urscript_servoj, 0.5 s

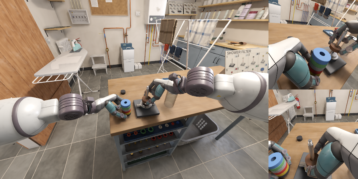R joints 107 67 -73 134 -119 53 -96, 623 -98 943, -3 58 -82, 100 4 0, 25, tips 21 26 153, 22 90 155, 9 54 83. L joints 106 64 -86 133 57 -29 85, 584 26 886, -17 -74 -65, -98 22 1, 24, tips 21 -27 153, 22 -88 154, 9 -55 79. Torso joints 323. Base. Camera 254 -5 1286, 79 -4 -61, -5 -100 0
servoj([1.8601, 1.1617, -1.2668, 2.3447, -2.0819, 0.9167, -1.6786]) # right
rq_move(201) # right
set_thumb([0.021, 0.026, 0.153]) # right
set_index([0.022, 0.090, 0.155]) # right
set_middle([0.009, 0.054, 0.083]) # right
servoj([1.8475, 1.1211, -1.5077, 2.3168, 0.9894, -0.5080, 1.4903]) # left
rq_move(204) # left
set_thumb([0.021, -0.027, 0.153]) # left
set_index([0.022, -0.088, 0.154]) # left
set_middle([0.009, -0.055, 0.079]) # left
set_torso([0.323])
set_base([0.000, 0.000, 0.0000])

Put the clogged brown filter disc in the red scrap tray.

servoj([1.9993, 1.1478, -1.1874, 2.3331, -1.8849, 1.0301, -1.7132]) # right
rq_move(233) # right
set_thumb([0.022, 0.038, 0.151]) # right
set_index([0.024, 0.075, 0.152]) # right
set_middle([0.009, 0.055, 0.080]) # right
servoj([1.8486, 1.1222, -1.5068, 2.3188, 0.9894, -0.5093, 1.4912]) # left
rq_move(237) # left
set_thumb([0.024, -0.058, 0.144]) # left
set_index([0.027, -0.057, 0.145]) # left
set_base([0.000, 0.000, -0.0002])
